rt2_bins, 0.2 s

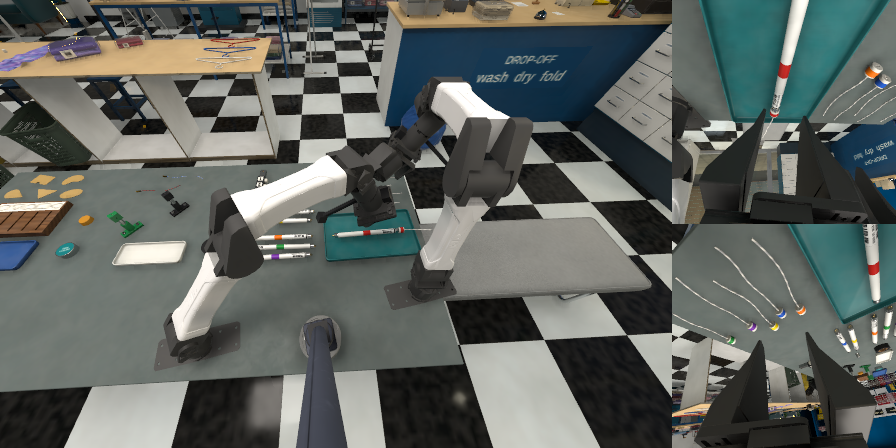R 389 -338 966, 19 43 -88, -85 53 7, 45. L 263 -189 929, 10 -44 -89, 97 -14 18, 37. Camera -90 -17 1454, 56 -13 -82, -23 -97 0

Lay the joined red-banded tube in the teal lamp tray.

1 128 128 128 128 128 128 103 128 128 128 128 128 128 128
